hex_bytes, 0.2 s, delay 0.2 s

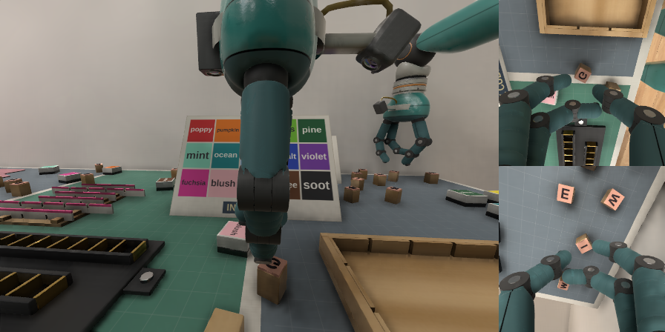R 365 64 442, -1 100 0, -25 0 97, 7, tips 0 -21 146, 12 20 147, -12 -13 126. L 11 65 124, 0 100 0, -10 0 -100, 7, tips 0 21 146, 12 -20 146, -12 13 126. Base. Camera 125, 0 19 98, 100 0 0

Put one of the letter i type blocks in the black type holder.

7E980882D8008007F3F2180080080080080080080080080080180882E800800800F19800800800800800800800800800800800800
